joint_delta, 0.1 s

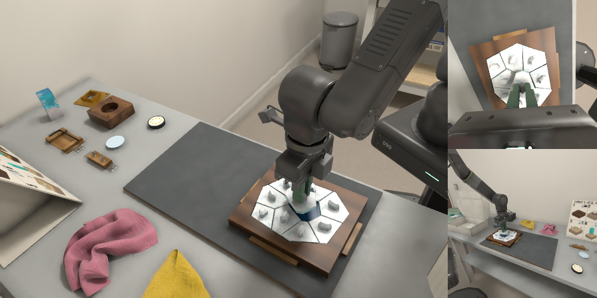R joints -9 35 98 -1 46 81, 501 2 874, 0 -1 -100, -95 -32 0, 11. Torso joints 421. Base. Camera 787 331 1386, -29 -68 -67, -88 47 -10

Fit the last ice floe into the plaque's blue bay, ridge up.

R492504515506479474489 B500500500
